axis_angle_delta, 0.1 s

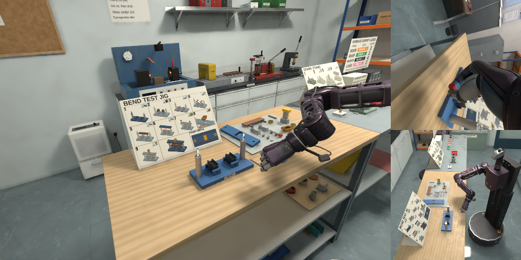R 490 71 73, 45 -29 -84, 54 84 0, 4, tips 13 27 104, 14 51 105, 6 38 52, -8 35 47, -18 34 43. Base. Camera 427 623 472, 46 -78 -43, -87 -48 -6

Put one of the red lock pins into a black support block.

position: 3.6 4.6 0.0; rotation: -0.77 -0.58 0.25 0.3; gripper: 0.0; thumb: 0.1 1.2 -0.4; index: 0.2 -1.2 -0.4; middle: 0.0 0.0 0.0; ring: 0.0 0.0 0.0; little: 0.0 0.0 0.0
base: 0.0 0.0 0.0
